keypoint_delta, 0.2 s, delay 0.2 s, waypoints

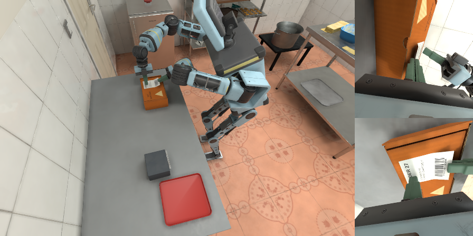R -215 806 891, 6 97 -22, 97 0 25, 0. L -127 818 926, -90 37 -23, -35 -93 -9, 0. Base. Camera 911, 0 81 59, 100 1 0

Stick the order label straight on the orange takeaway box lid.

R500515499495500499504500501 L500499500496493499503511501 B499500500
